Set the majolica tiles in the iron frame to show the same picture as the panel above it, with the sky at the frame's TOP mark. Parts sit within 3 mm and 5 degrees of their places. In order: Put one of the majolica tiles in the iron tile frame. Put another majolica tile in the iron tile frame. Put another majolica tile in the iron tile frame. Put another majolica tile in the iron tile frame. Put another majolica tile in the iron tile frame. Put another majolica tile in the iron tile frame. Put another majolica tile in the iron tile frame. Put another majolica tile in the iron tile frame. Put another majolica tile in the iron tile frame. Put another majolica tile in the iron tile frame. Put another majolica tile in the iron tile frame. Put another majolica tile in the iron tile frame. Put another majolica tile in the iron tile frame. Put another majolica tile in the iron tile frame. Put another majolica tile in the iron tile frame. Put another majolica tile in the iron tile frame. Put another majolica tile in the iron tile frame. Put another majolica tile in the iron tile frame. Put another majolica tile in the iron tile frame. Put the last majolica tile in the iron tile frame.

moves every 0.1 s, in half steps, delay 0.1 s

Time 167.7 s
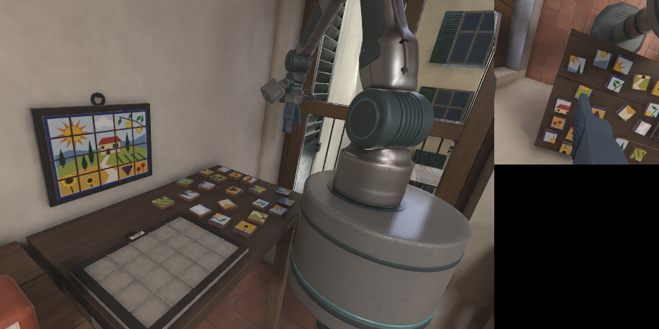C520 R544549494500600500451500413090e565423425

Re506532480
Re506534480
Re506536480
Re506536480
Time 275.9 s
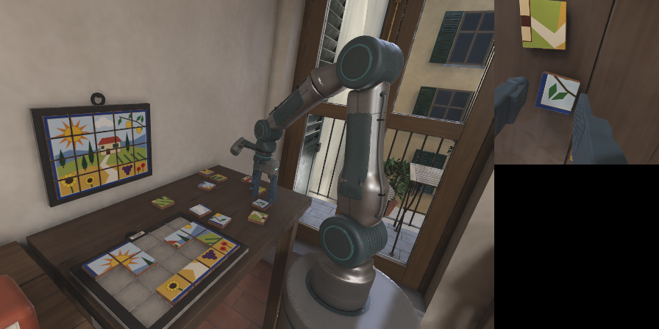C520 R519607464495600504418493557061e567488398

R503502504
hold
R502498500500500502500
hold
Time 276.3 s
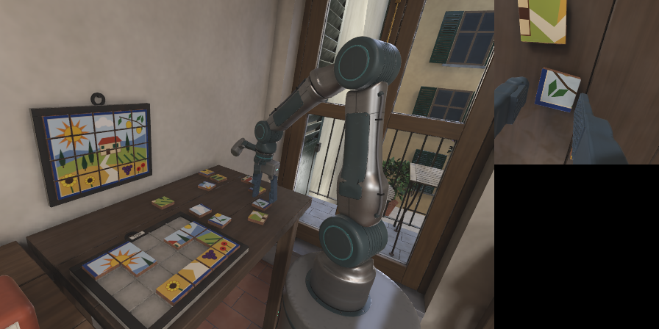C520 R520608465495600505418493557061e566488399

hold
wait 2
R499498496
hold
R499498496
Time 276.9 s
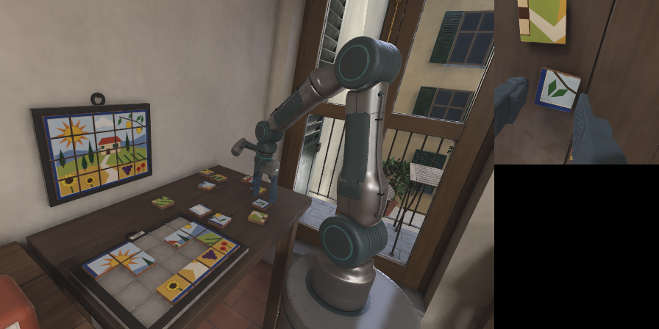C520 R520608465494600505418493557061e566488399

hold
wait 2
R500512498
R500526500
R500530500
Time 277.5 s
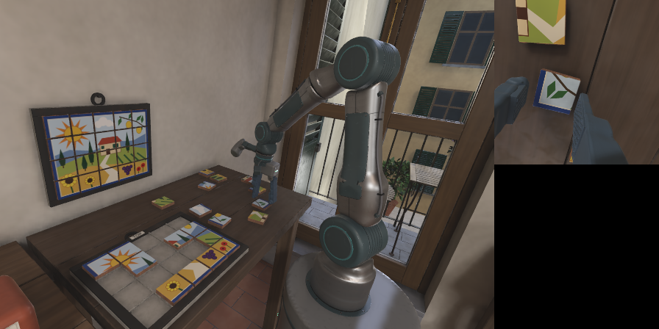C520 R519610465494600505418493557061e566488400

R502524498
hold
R502502498502500500490
hold
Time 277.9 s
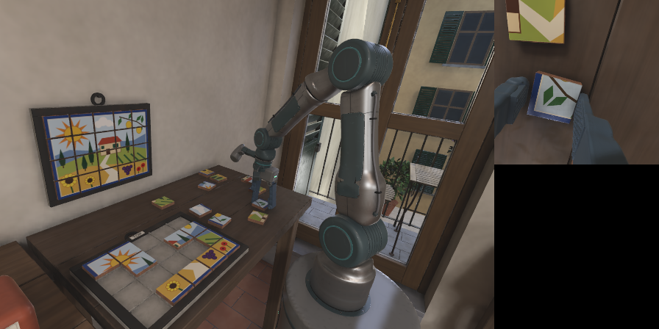C520 R519614465494600505418493557061e564489403

hold
hold
hold
hold
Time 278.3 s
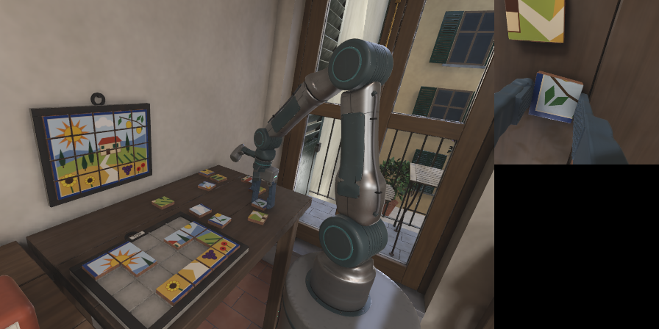C520 R519614465494600505418492557055e564489403

R502494498500500500494
R502470498
R500448498
R493452493500494500500
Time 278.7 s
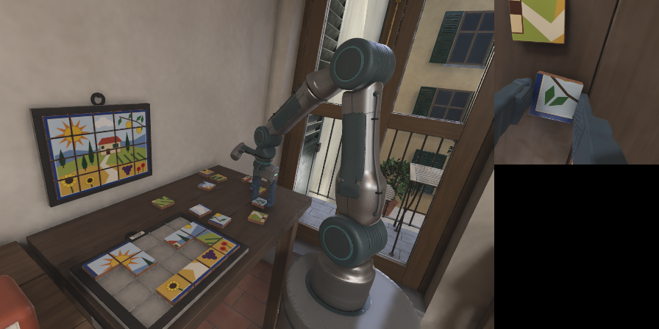C520 R519611465494600505418492557055e565488401

R485472485500486500500
R464486470500474500500
R446490454500462500500
R422492434498448498500
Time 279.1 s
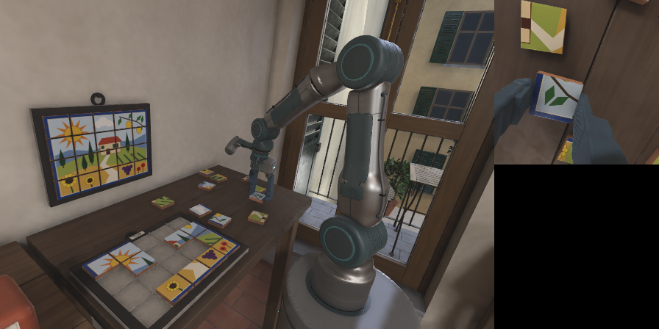C520 R514606461494600505411493545055e566487397

R405494419498438500500
R395496411498434500500
R394496409498432500500
R396496408498432500500
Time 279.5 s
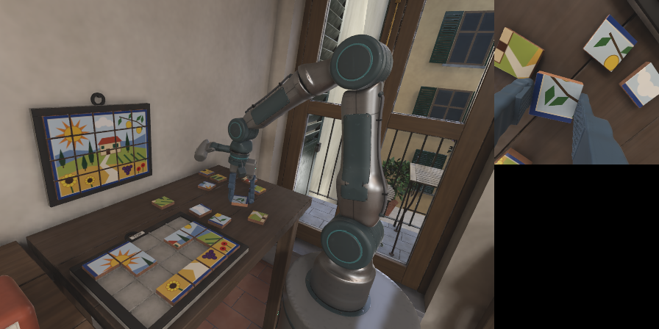C520 R495605446495600502400495504055e562488396

R399496410498434500500
R401496409496434501500
R403496411496434501500
R410498416498434502500
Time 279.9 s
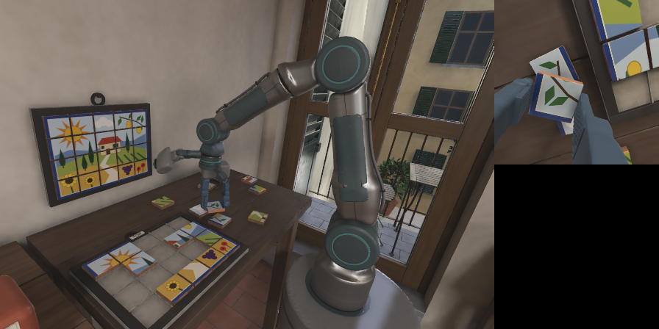C520 R474605427496600499409496458055e552490395

R422500424498434502500
R437502437498442500500
R452502452498452500500
R470504469498466500500
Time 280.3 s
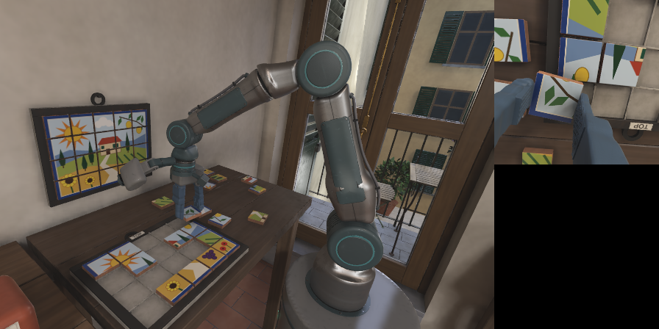C520 R459605413497600498435496424055e542493393

R482504483498480502500
R492502491500490500500
R497500496500496500500
hold
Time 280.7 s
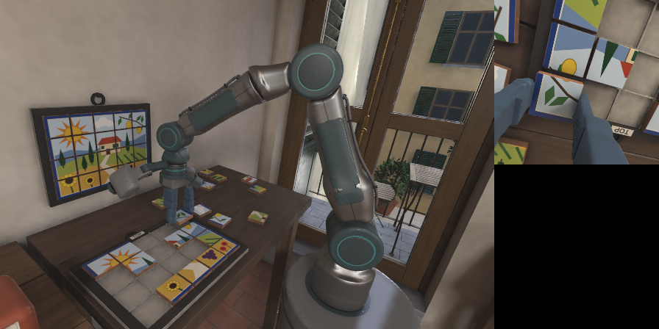C520 R455606409497600497447496416055e538494393

hold
hold
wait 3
R504496501
hold
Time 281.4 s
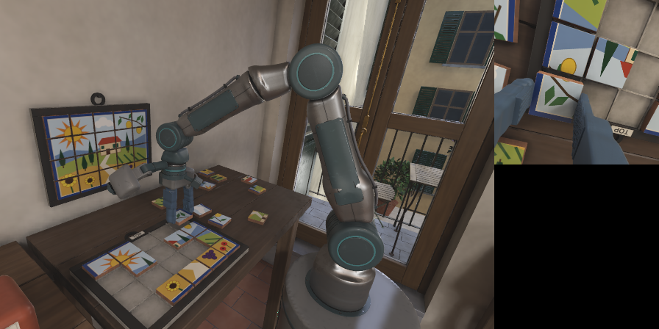C520 R455606409497600497447496416055e537494393

hold
hold
R502510502
R502520502
R502522502
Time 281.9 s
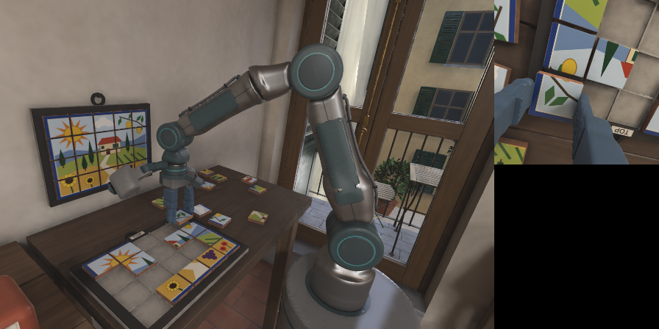C520 R456607410497600497447496416055e537494393

R502514500
R502510500
R502506500
hold
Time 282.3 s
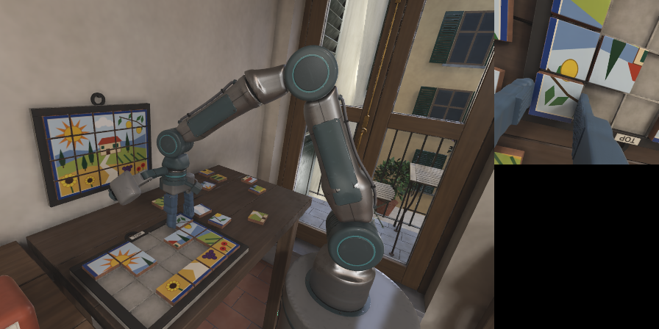C520 R455611410497600497447496416055e535495393

hold
R502498500500500500510
R502498500500500500506
hold
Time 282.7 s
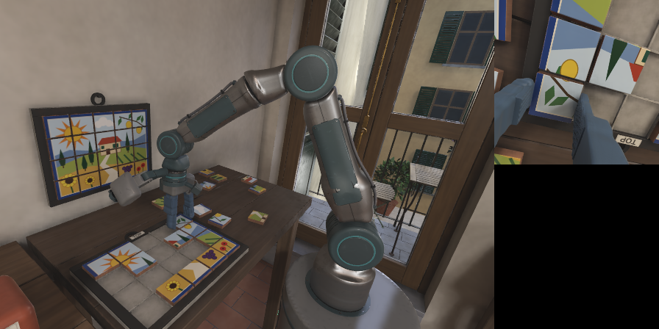C520 R455611410497600497447496416056e535495393

R502498502
R502486500
R500464500
R500452502500498502500
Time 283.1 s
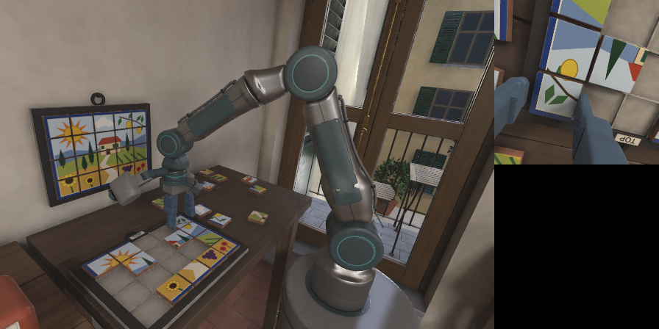C520 R455610410497600497447496416061e535495393

R504462507500490502500
R509478525498480500500
R511486545498470500500
R514490571498462500500
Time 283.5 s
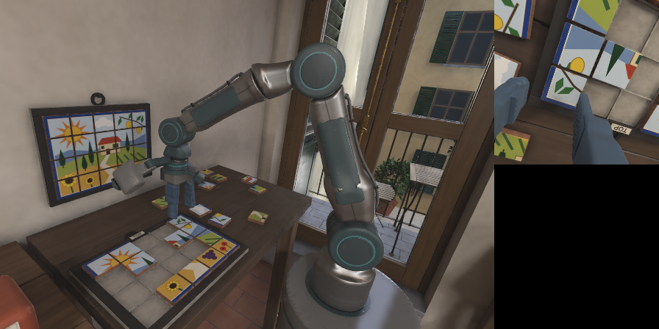C520 R456603413497600496455495411061e539494393

R516494591498460500500
R518498604498460498500
R517500609498460500500
R517500609500458500500
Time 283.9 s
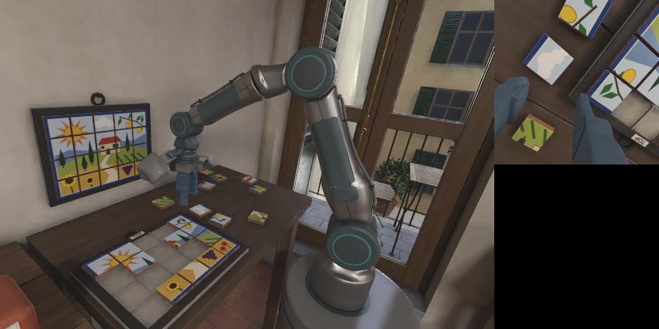C520 R459603431498600493482493402061e538495400

R517500609500460500500
R518500611500460498500
R518500611500460498500
R518500611500458500500
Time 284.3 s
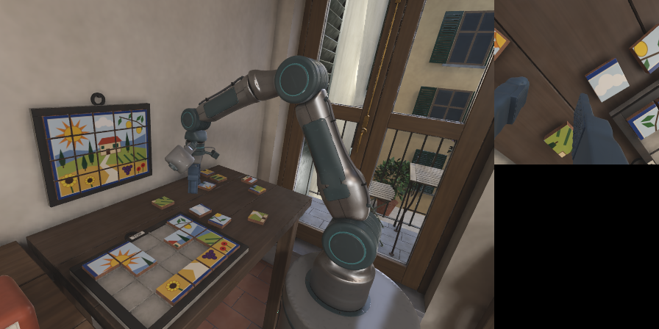C520 R462603454500600492511492401061e534499410

R518500611500460500500
R516500613500460500500
R516500613500460498500
R516502613502460498500
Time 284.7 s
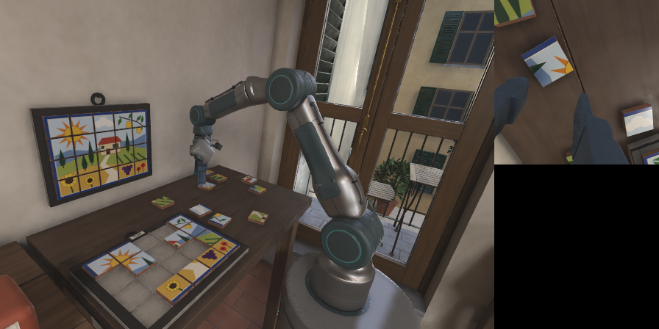C520 R465603477503600491539490408061e531506423

R516502613502460498500
R514502611502460500500
R513502609500460500500
R513504597500460498500
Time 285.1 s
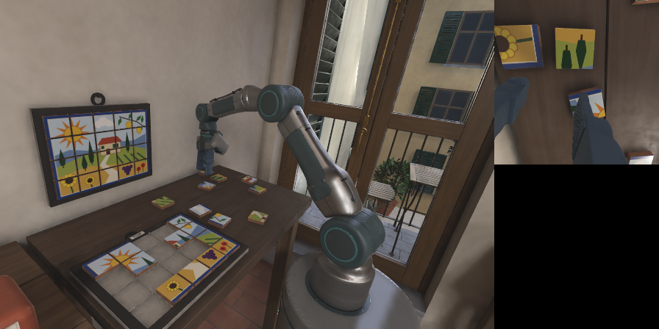C520 R468604501506599492563489423061e527517436

R512508581502460498500
R509510557502464500500
R507508535502474500500
R504506520502486500500
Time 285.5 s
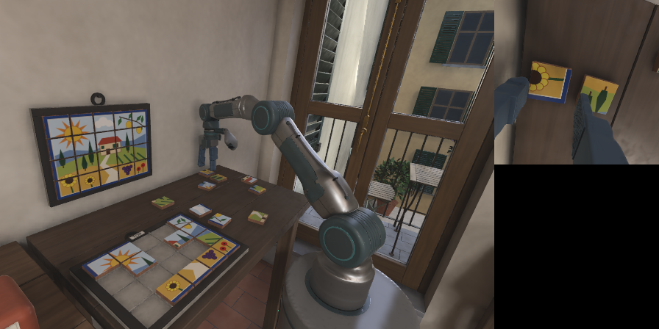C520 R470606517509599493581488443061e524529447

R502504508502494500500
hold
R500498498
hold
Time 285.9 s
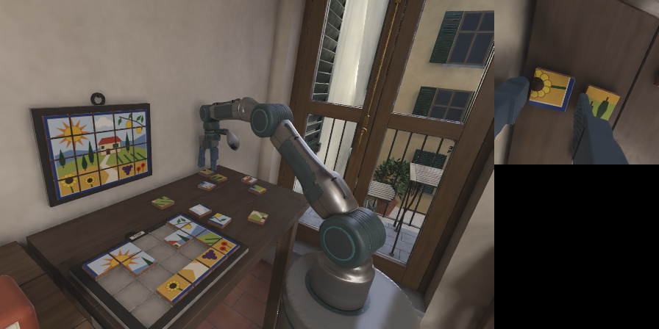C520 R470607519510599494584488446061e523532449

hold
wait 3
R501496494
hold
hold
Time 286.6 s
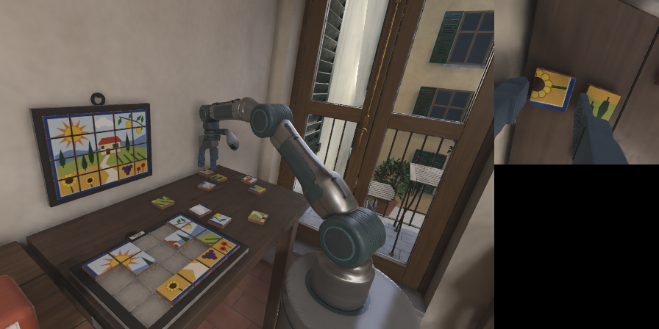C520 R470607519510599494583488446061e523532449

hold
R496502501
R493510504
R494516503
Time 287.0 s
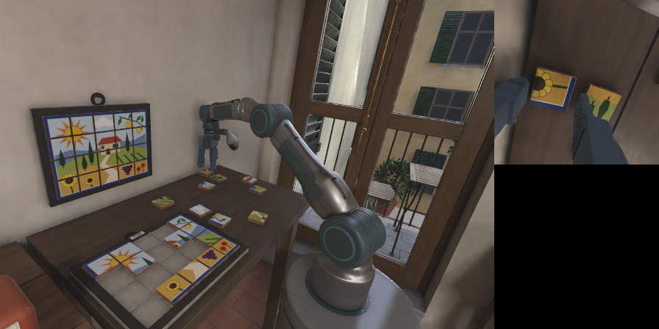C520 R470608519510599494583488446061e523532449

R500518498
R502520498
R501522496
R502516498
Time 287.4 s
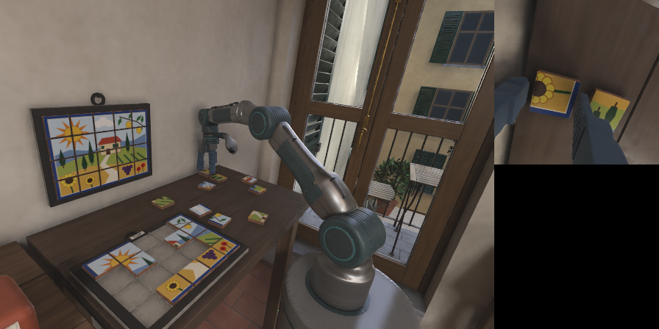C520 R469612519510599494583488446061e522534450

hold
hold
R501496496500500500490
hold
hold
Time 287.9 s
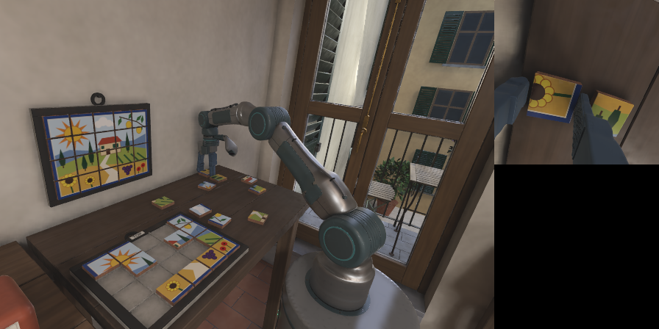C520 R469614519510599494583488446061e522534450

hold
R502492498
R502470498500500500494
R500448498
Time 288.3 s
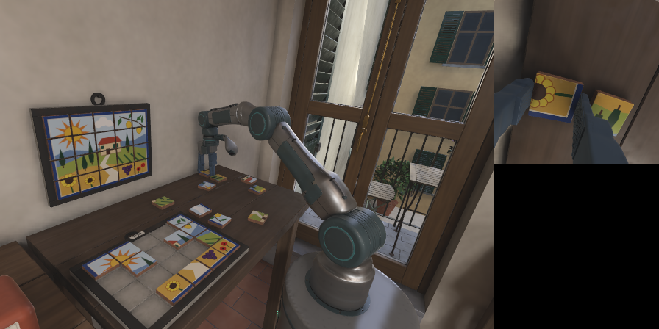C520 R469614519510599494583488446055e522534450

R500450490
R500470480
R502484457
R501490435
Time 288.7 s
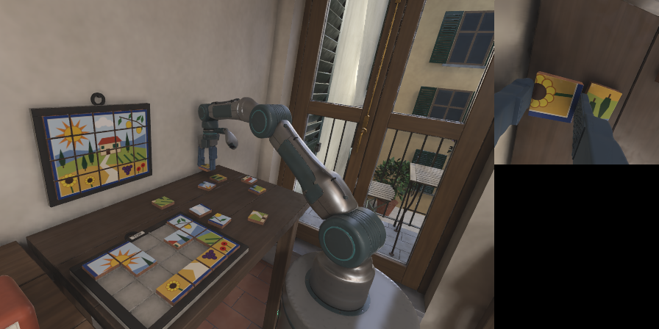C520 R469606518510599494583488446055e523531449

R502490408
R501492392
R502494384
R501494382
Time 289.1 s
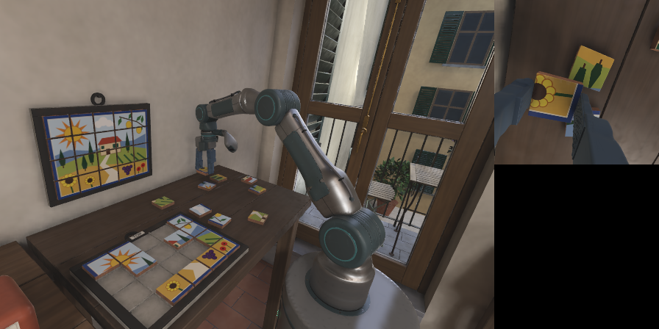C520 R469605501510599494584489446055e526518437

R503496381
R503496381
R501496382
R502494384498500498500
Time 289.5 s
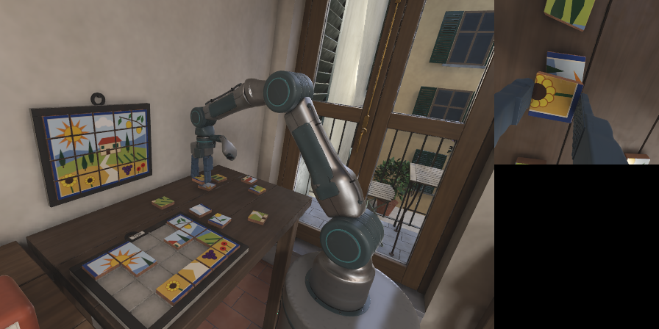C520 R470605477510599494584489446055e530506423

R502494384
R502496384
R502496384
R502496384
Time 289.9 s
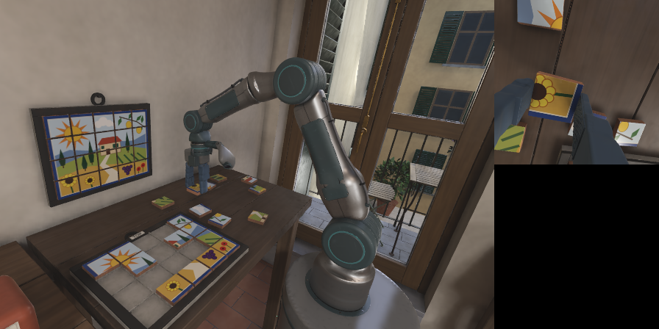C520 R470605454510599494583488446055e535499411

R502494384
R502496384
R502496384
R502496384
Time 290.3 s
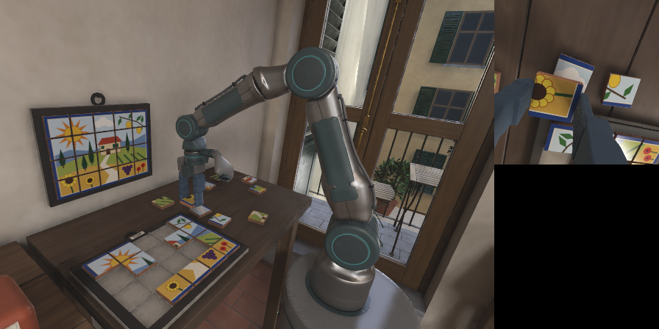C520 R470604430510599494583488446055e539495400

R502494385
R502496385
R502496384496500499500
R502496384
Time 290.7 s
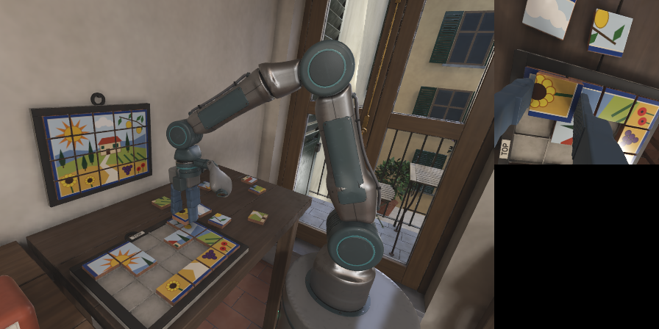C520 R470604406510599494583488446055e543492391

R502496385
R502496385
R502496384
R502496384
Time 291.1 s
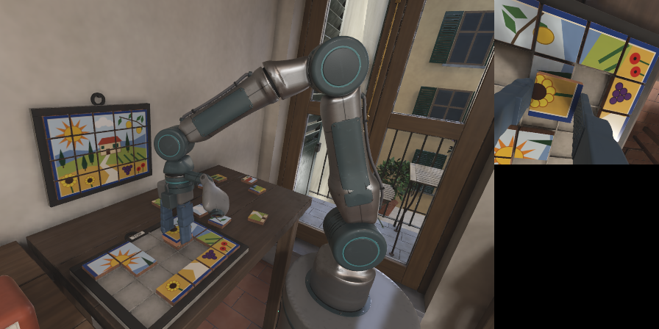C520 R470604383511599493583487446055e544491384

R502496384
R500496386
R500498388
R502500394
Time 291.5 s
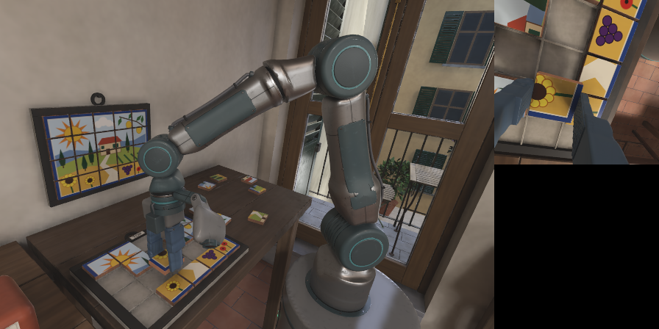C520 R471604359511599493583487446055e544492377

R501500410
R501502431
R499502455
R501504473
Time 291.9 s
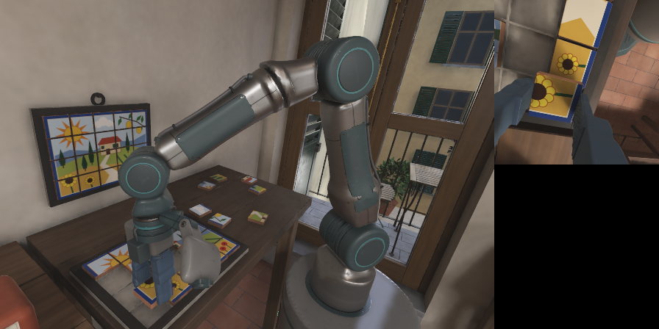C520 R471605340511599493583487446055e541493371

R502502487498500500500
R501500494
hold
hold
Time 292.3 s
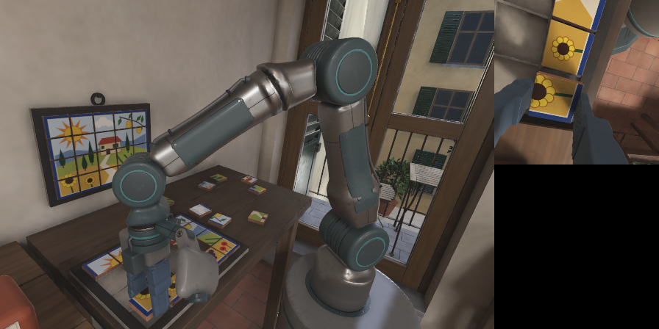C520 R471606336511599492583486447055e540494370

hold
hold
hold
R503498506
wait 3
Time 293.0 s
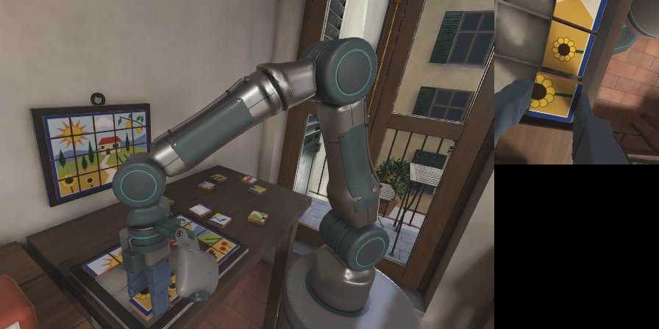C520 R471606337511599492584486447055e540494370

R504508499
R504518499
R504520499
R502514502
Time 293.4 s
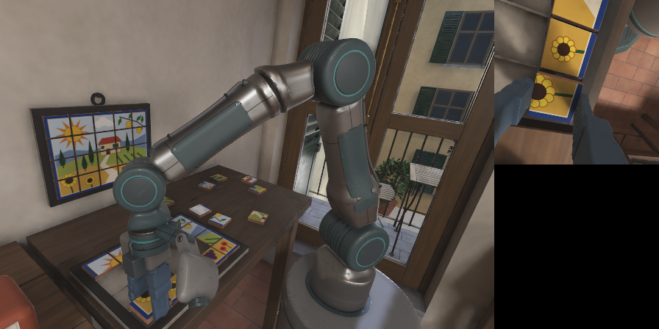C520 R471608337511599492583486447055e539494369

R502508502
R502504502498500500500
hold
R502498500
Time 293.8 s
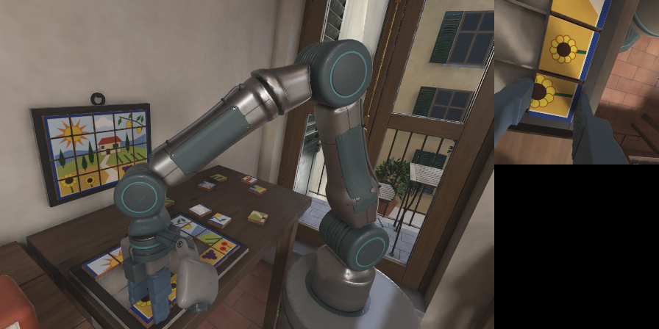C520 R471611337511599491584486447055e538495369

R502498500
hold
R502498502500498500510
R502498502500498500506
R502498500500500500500
